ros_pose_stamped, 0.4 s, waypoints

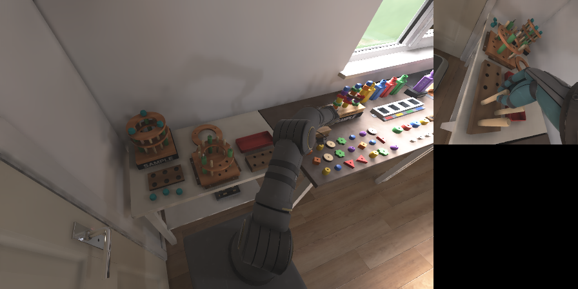R 391 -336 116, 0 0 -100, 50 87 0, 4, tips 13 32 104, 20 48 106, 5 48 105. Base. Camera 12 131 743, 61 -22 -76, -34 -94 0
pose: {position: {x: 0.3914, y: -0.3357, z: 0.1160}, orientation: {x: -0.258, y: -0.966, z: 0.001, w: 0.001}}
gripper: {position: 0.0036}
thumb: {thumb_x: 0.0131, thumb_y: 0.0317, thumb_z: 0.1042}
index: {index_x: 0.0203, index_y: 0.0481, index_z: 0.1056}
middle: {middle_x: 0.0050, middle_y: 0.0477, middle_z: 0.1053}
base: {forward: 0.0000, left: 0.0000, turn_left: 0.000}

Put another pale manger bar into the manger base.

pose: {position: {x: 0.3932, y: -0.3305, z: 0.1704}, orientation: {x: -0.258, y: -0.966, z: 0.001, w: 0.001}}
gripper: {position: 0.0000}
thumb: {thumb_x: 0.0137, thumb_y: 0.0415, thumb_z: 0.1009}
index: {index_x: 0.0187, index_y: 0.0420, index_z: 0.1035}
middle: {middle_x: 0.0047, middle_y: 0.0435, middle_z: 0.1031}
base: {forward: 0.0001, left: -0.0001, turn_left: 0.000}
